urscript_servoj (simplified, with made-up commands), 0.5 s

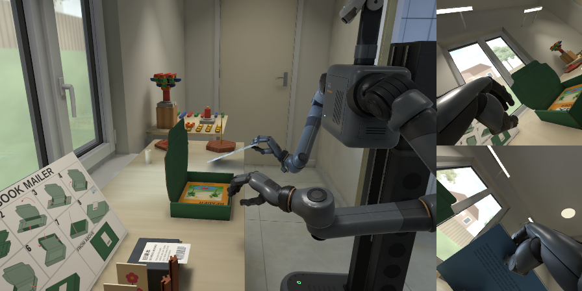R joints -16 72 -57 120 84 101 -48, 363 -385 820, 94 -32 -15, 14 -6 99, 0, tips 17 41 122, 24 58 125, 6 56 125, -13 55 121. L joints -36 39 1 117 -37 28 69, 441 267 868, 65 -40 -64, -54 34 -77, 20, tips 17 -29 123, 25 -65 125, 6 -65 124, -14 -65 121. Torso joints 598. Base. Camera 467 1025 1242, 5 -96 -29, -100 -6 1
right: servoj([-0.2880, 1.2624, -0.9863, 2.0879, 1.4645, 1.7647, -0.8421])
right: rq_move(255)
right: set_thumb([0.017, 0.041, 0.122])
right: set_index([0.024, 0.058, 0.125])
right: set_middle([0.006, 0.056, 0.125])
right: set_ring([-0.013, 0.055, 0.121])
left: servoj([-0.6268, 0.6755, 0.0177, 2.0455, -0.6492, 0.4827, 1.2009])
left: rq_move(202)
left: set_thumb([0.017, -0.029, 0.123])
left: set_index([0.025, -0.065, 0.125])
left: set_middle([0.006, -0.065, 0.124])
left: set_ring([-0.014, -0.065, 0.121])
set_torso([0.598])
set_base([0.000, 0.000, 0.0000])

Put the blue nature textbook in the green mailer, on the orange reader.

right: servoj([-0.3707, 1.2678, -0.8991, 2.1336, 1.4117, 1.7531, -0.8594])
right: set_thumb([0.022, 0.070, 0.107])
right: set_index([0.022, 0.033, 0.113])
right: set_middle([0.006, 0.044, 0.119])
right: set_ring([-0.012, 0.049, 0.118])
left: servoj([-0.6279, 0.6753, 0.0186, 2.0459, -0.6489, 0.4834, 1.2008])
left: rq_move(201)
set_base([0.000, 0.000, 0.0002])
